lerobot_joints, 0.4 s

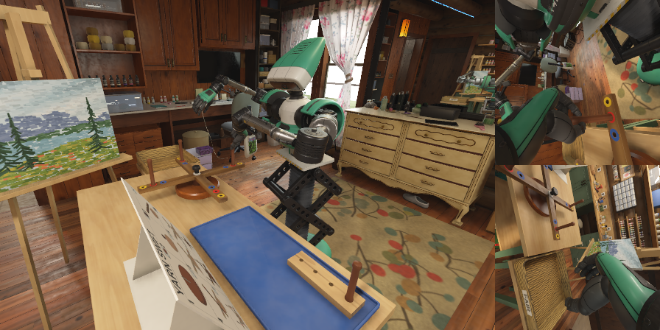R joints 87 103 -55 124 97 -63 -31, 439 -391 279, 37 -34 -87, 69 72 1, 53, tips 15 13 124, 21 80 126, 4 81 125, -12 81 122, -27 83 109. L joints 94 50 -80 124 116 -55 -81, 367 -18 174, 38 -40 -84, 73 68 1, 4, tips 15 -33 123, 16 -59 125, 6 -45 63, -10 -42 56, -22 -42 51. Torso joints 233. Base. Camera 707 1015 536, -34 -86 -39, -93 37 1
{"right_j1.pos": 87.2, "right_j2.pos": 102.7, "right_j3.pos": -54.7, "right_j4.pos": 123.9, "right_j5.pos": 96.7, "right_j6.pos": -63.3, "right_j7.pos": -30.9, "right_grip.pos": 55, "right_thumb_x.pos": 15.0, "right_thumb_y.pos": 12.8, "right_thumb_z.pos": 124.4, "right_index_x.pos": 20.8, "right_index_y.pos": 80.2, "right_index_z.pos": 125.6, "right_middle_x.pos": 3.8, "right_middle_y.pos": 80.8, "right_middle_z.pos": 125.4, "right_ring_x.pos": -12.5, "right_ring_y.pos": 80.6, "right_ring_z.pos": 121.9, "right_little_x.pos": -27.3, "right_little_y.pos": 83.1, "right_little_z.pos": 109.3, "left_j1.pos": 93.5, "left_j2.pos": 49.8, "left_j3.pos": -79.9, "left_j4.pos": 123.8, "left_j5.pos": 115.7, "left_j6.pos": -55.4, "left_j7.pos": -81.3, "left_grip.pos": 4, "left_thumb_x.pos": 15.4, "left_thumb_y.pos": -32.8, "left_thumb_z.pos": 123.5, "left_index_x.pos": 15.8, "left_index_y.pos": -58.8, "left_index_z.pos": 124.8, "left_middle_x.pos": 6.5, "left_middle_y.pos": -45.1, "left_middle_z.pos": 62.7, "left_ring_x.pos": -10.0, "left_ring_y.pos": -42.3, "left_ring_z.pos": 56.1, "left_little_x.pos": -21.9, "left_little_y.pos": -41.8, "left_little_z.pos": 51.1, "t1.pos": 232.6, "forward.pos": 0.0, "left.pos": 0.0, "turn_left.pos": 0.0}

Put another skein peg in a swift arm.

{"right_j1.pos": 87.2, "right_j2.pos": 102.7, "right_j3.pos": -54.7, "right_j4.pos": 123.9, "right_j5.pos": 96.7, "right_j6.pos": -63.3, "right_j7.pos": -30.9, "right_grip.pos": 55, "right_thumb_x.pos": 15.1, "right_thumb_y.pos": 12.3, "right_thumb_z.pos": 123.6, "right_index_x.pos": 20.8, "right_index_y.pos": 80.2, "right_index_z.pos": 125.7, "right_middle_x.pos": 3.8, "right_middle_y.pos": 81.0, "right_middle_z.pos": 125.2, "right_ring_x.pos": -12.5, "right_ring_y.pos": 80.8, "right_ring_z.pos": 121.9, "right_little_x.pos": -27.2, "right_little_y.pos": 82.5, "right_little_z.pos": 109.3, "left_j1.pos": 93.2, "left_j2.pos": 49.9, "left_j3.pos": -80.0, "left_j4.pos": 123.9, "left_j5.pos": 115.4, "left_j6.pos": -55.2, "left_j7.pos": -81.3, "left_grip.pos": 0, "left_thumb_x.pos": 15.9, "left_thumb_y.pos": -34.3, "left_thumb_z.pos": 123.0, "left_index_x.pos": 15.8, "left_index_y.pos": -56.3, "left_index_z.pos": 124.3, "left_middle_x.pos": 6.4, "left_middle_y.pos": -45.2, "left_middle_z.pos": 63.3, "left_ring_x.pos": -10.5, "left_ring_y.pos": -41.8, "left_ring_z.pos": 56.5, "left_little_x.pos": -21.5, "left_little_y.pos": -41.8, "left_little_z.pos": 51.3, "t1.pos": 232.6, "forward.pos": 0.0, "left.pos": -0.1, "turn_left.pos": 0.0}
